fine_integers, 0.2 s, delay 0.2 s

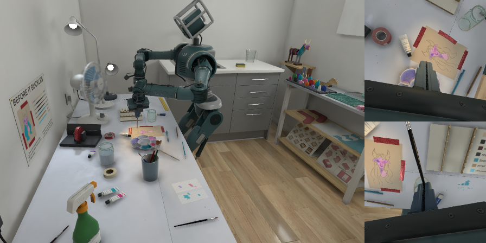R 408 46 178, 0 0 -100, 31 -95 0, 3. L 445 295 151, 6 -47 -88, -98 -20 4, 1. Base. Camera 499 1554 685, -22 -88 -42, -97 23 3
40759,4606,17789,-30998,-4903,25,327,44470,29518,15105,21456,-17338,5023,145,0,0,0

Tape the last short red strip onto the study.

40764,4605,17788,-31002,-4897,17,0,39709,29578,12911,18826,-19448,5048,0,-8,19,0
